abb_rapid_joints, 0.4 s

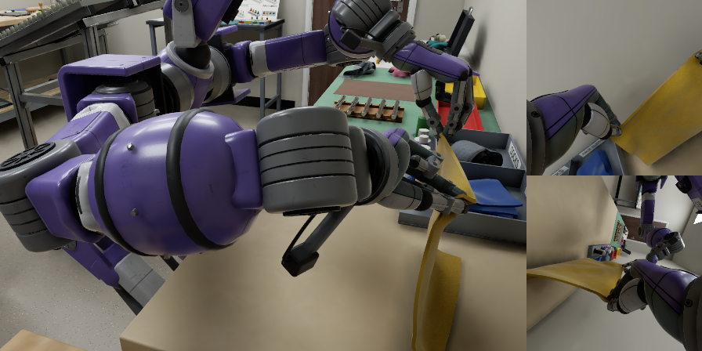R joints 127 73 -74 76 146 -69 -136, 599 -342 229, 84 33 -42, -37 93 0, 0, tips 14 40 125, 21 52 126, 6 48 126, -10 43 56. L joints 136 6 -74 86 51 -88 68, 600 -112 230, 26 -7 -96, -95 14 -27, 0, tips 14 -39 125, 18 -49 125, 7 -51 127, -10 -43 56. Torso joints 299. Base. Camera 544 -778 455, -30 84 -45, 94 33 0
T_ROB_R: MoveAbsJ [126.8,73.3,-73.8,76.1,146.0,-69.1,-135.5], vmax, fine, tool0;
T_ROB_R: g_MoveTo 0.0;
T_ROB_R: Set_thumb [13.9,39.9,125.2];
T_ROB_R: Set_index [21.2,51.5,126.0];
T_ROB_R: Set_middle [6.0,48.4,125.6];
T_ROB_R: Set_ring [-9.8,42.7,55.5];
T_ROB_L: MoveAbsJ [136.2,6.3,-73.9,86.4,51.4,-88.3,68.2], vmax, fine, tool0;
T_ROB_L: g_MoveTo 0.0;
T_ROB_L: Set_thumb [14.4,-38.5,125.2];
T_ROB_L: Set_index [17.9,-49.3,124.7];
T_ROB_L: Set_middle [6.9,-50.7,126.9];
T_ROB_L: Set_ring [-9.9,-42.7,55.6];
Set_torso [298.9];
Set_base [0.0,0.0,0.0];

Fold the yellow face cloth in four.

T_ROB_R: MoveAbsJ [124.2,80.4,-75.4,85.4,147.6,-66.2,-136.0], vmax, fine, tool0;
T_ROB_R: g_MoveTo 0.3;
T_ROB_R: Set_thumb [18.7,71.9,109.7];
T_ROB_R: Set_index [19.1,34.4,118.4];
T_ROB_R: Set_middle [4.7,35.4,117.6];
T_ROB_L: MoveAbsJ [133.7,7.6,-74.3,94.6,51.5,-92.4,73.6], vmax, fine, tool0;
T_ROB_L: g_MoveTo 0.4;
T_ROB_L: Set_thumb [18.6,-71.1,109.7];
T_ROB_L: Set_index [19.4,-36.8,119.1];
T_ROB_L: Set_middle [4.0,-33.1,116.3];
T_ROB_L: Set_ring [-9.9,-42.8,55.5];
Set_torso [301.1];
